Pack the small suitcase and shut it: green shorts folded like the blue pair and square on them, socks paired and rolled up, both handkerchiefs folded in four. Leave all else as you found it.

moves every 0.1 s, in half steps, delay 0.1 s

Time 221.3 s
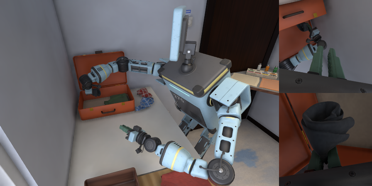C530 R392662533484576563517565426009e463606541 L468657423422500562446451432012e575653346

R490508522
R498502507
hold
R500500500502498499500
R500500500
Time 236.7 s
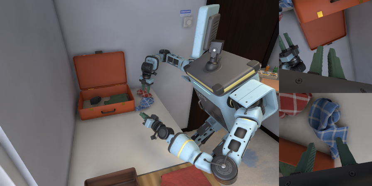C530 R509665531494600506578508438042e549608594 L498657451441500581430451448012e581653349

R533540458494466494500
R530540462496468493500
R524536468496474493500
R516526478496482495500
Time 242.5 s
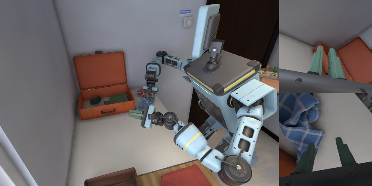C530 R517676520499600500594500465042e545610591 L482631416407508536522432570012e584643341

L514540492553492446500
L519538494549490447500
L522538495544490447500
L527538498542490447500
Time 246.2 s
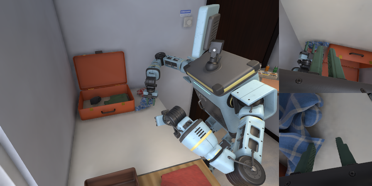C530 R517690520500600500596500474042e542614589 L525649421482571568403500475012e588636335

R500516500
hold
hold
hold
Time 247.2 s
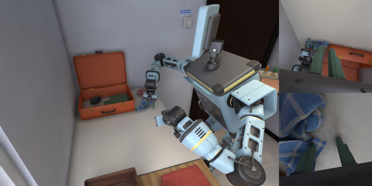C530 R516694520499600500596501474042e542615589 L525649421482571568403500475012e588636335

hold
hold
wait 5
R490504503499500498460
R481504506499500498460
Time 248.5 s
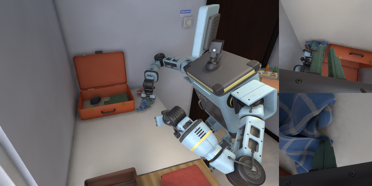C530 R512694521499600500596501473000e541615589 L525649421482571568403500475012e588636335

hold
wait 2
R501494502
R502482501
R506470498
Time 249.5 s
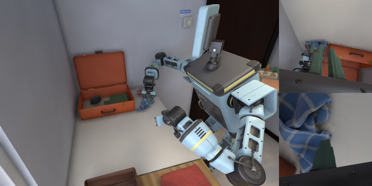C530 R514686521500600500596500474000e543613590 L525649421482571568403500475012e588636335

hold
hold
R502510499500496500500
R504520501500490500500
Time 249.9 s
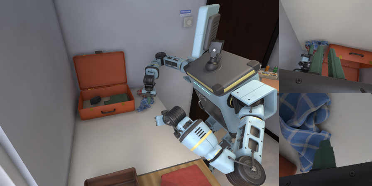C530 R514686521500600500597500475000e543613590 L525649421482571568403500475012e588636335

R504530501500482500500
R504534501500478500500e494504494
R504530501500486500500
R500520500
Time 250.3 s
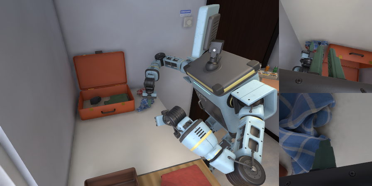C530 R515692521500600500599500487000e542614589 L525649421482571568403500475012e588637335

hold
R500504500
hold
hold
hold
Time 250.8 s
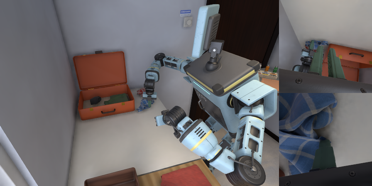C530 R515694521500600500599500487000e542615589 L525649421482571568403500475012e588637335

R500504500
R500508500
hold
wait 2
R506506500
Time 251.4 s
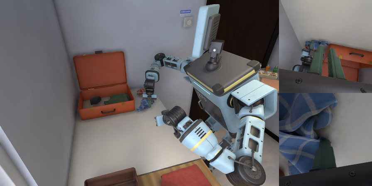C530 R515694521499600500599501487000e542615589 L525649421482571568403500475012e588637335

R512506498
R520506498
R527506498
R527506498
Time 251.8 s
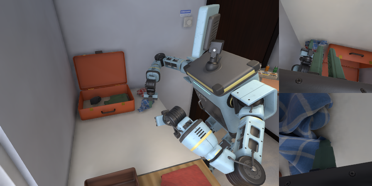C530 R518694520499600500599501487000e543615590 L525649421482571568403500475012e588637335

R527506498
R523506499
R516508499
L500500500
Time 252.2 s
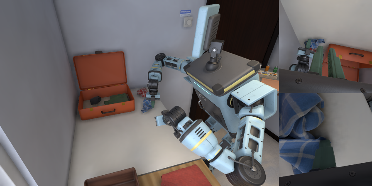C530 R522694520499600500599501487000e544616591 L525649421482571568403500475012e588637335

R506506500
hold
hold
R496498501
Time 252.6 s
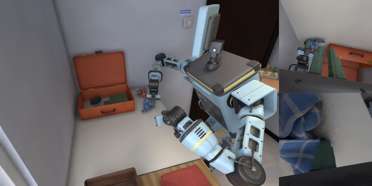C530 R523694520499600500599501487000e544616591 L525649421482571568403500475012e588637335

R492488502
hold
R498494501
hold
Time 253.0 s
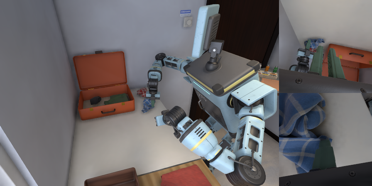C530 R522692520500600500599500487000e544615591 L525649421482571568403500475012e588637335

hold
R500502500500500500527
hold
R500500500
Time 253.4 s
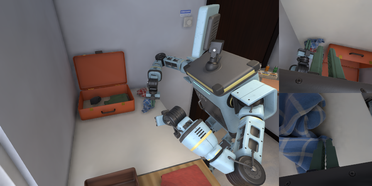C530 R522693520500600500599500487019e544615591 L525649421482571568403500475012e588637335

hold
hold
hold
R498504501500496500496
R497506503500492500500
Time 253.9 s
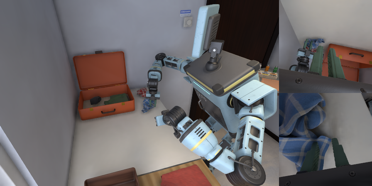C530 R521693520500600500599500488023e544615591 L525649421482571568403500475012e588637335

R497510503500492500500
R496512501500494500500
R498512501
R500510500
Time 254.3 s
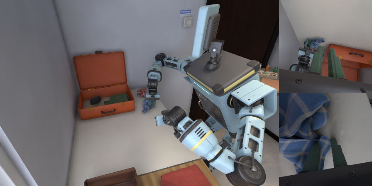C530 R521694521499600500600501493022e544616591 L525649421482571568403500475012e588636335

R500512500
hold
hold
R496510501501500498490
R494510502
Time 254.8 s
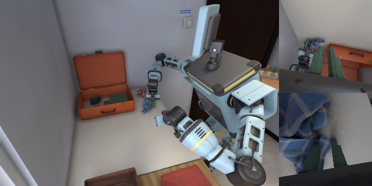C530 R521694521499600500600501493020e544616591 L525649421482571568403500475012e588637335

hold
hold
hold
R501504502500500500500
R499498504499500504500
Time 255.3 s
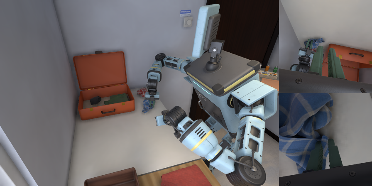C530 R520694521499600500600501493013e544616591 L525649421482571568403500475012e588637335

hold
hold
R500498500
hold
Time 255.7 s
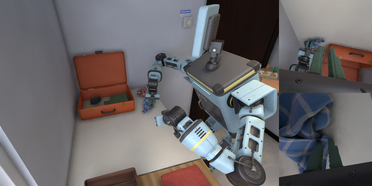C530 R520694521497600500600503493012e544616591 L525649421482571568403500475012e588637335

hold
hold
R500500500500500500512
hold
hold
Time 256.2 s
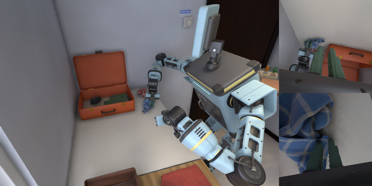C530 R520693521497600500600503493022e544616591 L525649421482571568403500475012e588637335

hold
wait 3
R500506500
R500512500501500502500
hold
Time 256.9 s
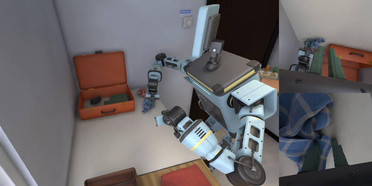C530 R520694521496600500600504493025e544616591 L525649421482571568403500475012e588636335

hold
hold
R498508501500500500490
R494508502
hold
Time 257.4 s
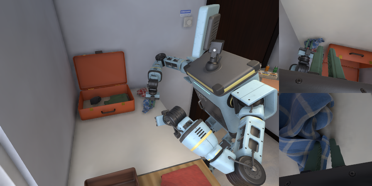C530 R519694521496600500600504493015e544616591 L525649421482571568403500475012e588637335

R498508501500500500497
hold
hold
R498508501500500500494
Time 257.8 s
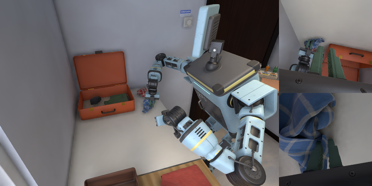C530 R519694521496600500600504493012e544616591 L525649421482571568403500475012e588637335

R496508501500500500494
R498508501500500500495
hold
hold
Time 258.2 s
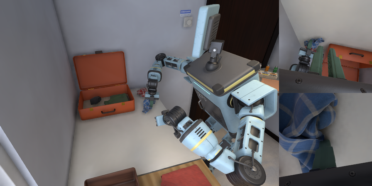C530 R518694521495600500600505493000e544616591 L525649421482571568403500475012e588637335

hold
R501498502501500498500
R499486502501500496500e500490500
R496472499e500484500
R498462499499500496500
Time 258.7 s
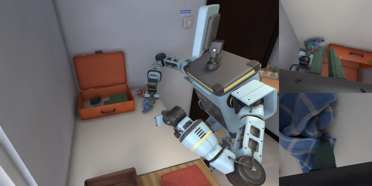C530 R518692521497600500600503493000e544614591 L525649421482571568403500475012e588636335

R500460500
R496460501499500496500
R496468501
R498478501501500498500
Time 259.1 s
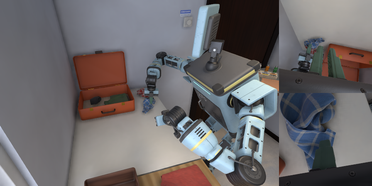C530 R517684521499600500600501493000e545612592 L525649421482571568403500475012e588636335

R500488500
hold
hold
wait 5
R501500496500492500540
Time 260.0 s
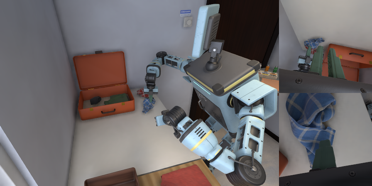C530 R517681521500600500600500493000e545612592 L525649421482571568403500475012e588636335

R500500494500484500540
R498500494500476500539
R498498492500472500500
R498498492500470500500
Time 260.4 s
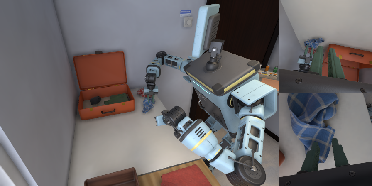C530 R517681520500600500600500506040e544611591 L525649421482571568403500475012e588636335

R498498492500468500500
R497498490500468500500e492494494
R499498490500470500500e492490494
R500498492500470500500
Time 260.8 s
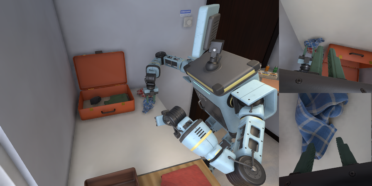C530 R517681518500600500596500529043e542610589 L525649421482571568403500475012e588637335

R498498492500468500500
R497498490500468500500
R497498490500470500500
R498498492500476500500
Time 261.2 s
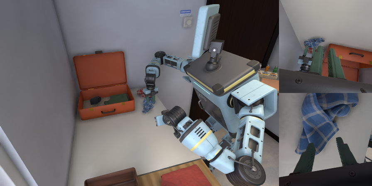C530 R516681516500600500586500551043e541610588 L525649421482571568403500475012e588636335

R499500496500484500500
R499500498500492500500
hold
hold
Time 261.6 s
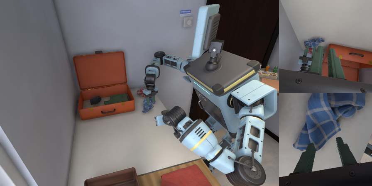C530 R516680516500600500580500560043e540610587 L525649421482571568403500475012e588636335

R496502493500496500500
R493504485500492500500
R492508480500488500500
R491514478500486500500
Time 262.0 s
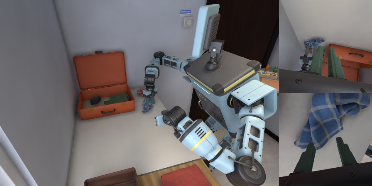C530 R515681513500600500577500564043e538610585 L525649421482571568403500475012e588636335

R493522483500488500500
R495528491500490500500
R497530497500494500500
R498530499500496500500e494504494
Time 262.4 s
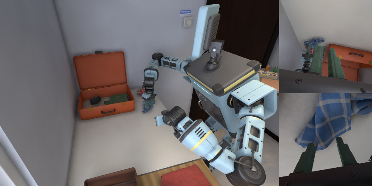C530 R514687510500600500572500570043e535612582 L525649421482571568403500475012e588636335

R499526498
R500518500
R501510502
hold
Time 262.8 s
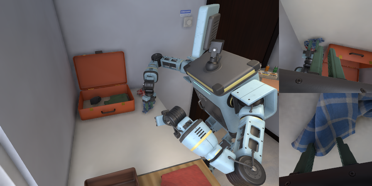C530 R514691510500600500571500570043e534613581 L525649421482571568403500475012e588636335

hold
R499500498500500500460
R499500498500500500460
R500500500500500500465
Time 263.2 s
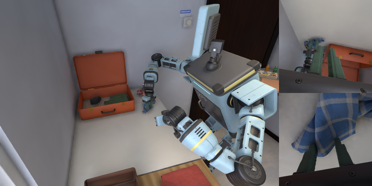C530 R513691510500600500571500570021e534613581 L525649421482571568403500475012e588636335

hold
hold
hold
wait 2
R500486500500502500500
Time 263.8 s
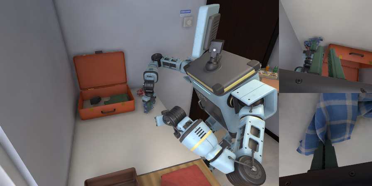C530 R514691510500600500571500570002e534613581 L525649421482571568403500475012e588636335

R500472500500504500500
R502460499500506500500
R502454499500506500500
R500450500500506500500
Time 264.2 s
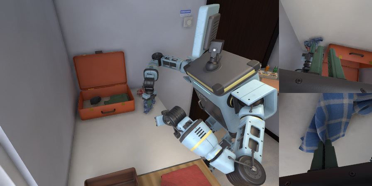C530 R514683510500600500574500567002e535610582 L525649421482571568403500475012e588636335

R500452500500508500500
R500462500500506500500
R500472500500504500500
R500486500
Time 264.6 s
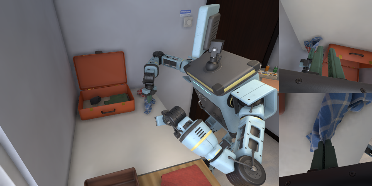C530 R514675510500600500577500564002e536608583 L525649421482571568403500475012e588636335

hold
hold
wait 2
R501478498497506497500e503488503
R500452494492510494500e508480506 Le501498498
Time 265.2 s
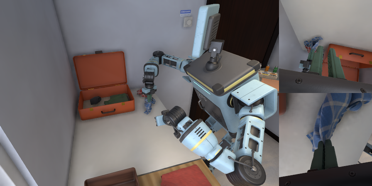C530 R514674510500600500577500564002e536607584 L525649421482571568403500475012e589636335

R497430489489514493500e507478504
R497422484489516493500e504478501
R494414479488518493500e503472497
R492416475487516491500e500470492
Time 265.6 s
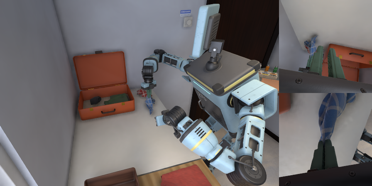C530 R513658508504600492584501555002e538601584 L525649421482571568403500475012e589636335

R491416471484516490500
R490414466483516491500
R488420460480514489500
R485424452476514491500
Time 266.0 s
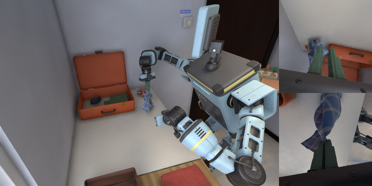C530 R511640501509597479590501544002e537596581 L525649421482571568403500475012e588636335

R484428446474514491500
R480430441476514491500e486476475
R479434439479512492500
R481436437479510494500
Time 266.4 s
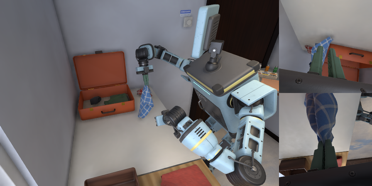C530 R507624489513591462594501535002e533592576 L525649421482571568403500475012e588636335

R481438437479510492500
R481440437481510491500
R482452449484508495500
R488464462489506497500
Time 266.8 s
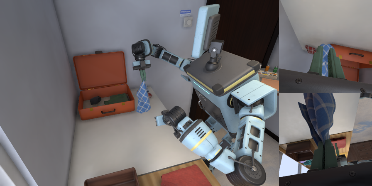C530 R502611476515584448596500528002e529589568 L525649421482571568403500475012e588636335

R494482481493504498500
hold
hold
hold
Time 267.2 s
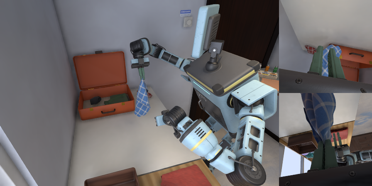C530 R501608472515582444597500525002e528589566 L525649421482571568403500475012e588636335

R500500500
hold
hold
hold
